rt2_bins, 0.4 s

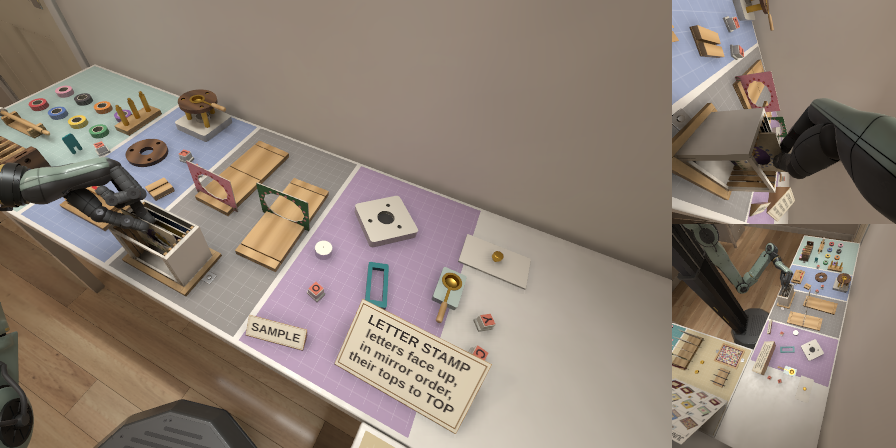R 462 -15 135, -11 -73 -67, 92 -33 21, 0, tips 20 45 149, 23 60 150, 8 54 75, -13 51 67. Base. Camera 155 -409 619, 61 9 -78, 20 -98 5

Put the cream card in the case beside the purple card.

0 128 128 122 128 128 128 255 126 120 130 127 133 130 128 128 128 128 128 128 128 128 128
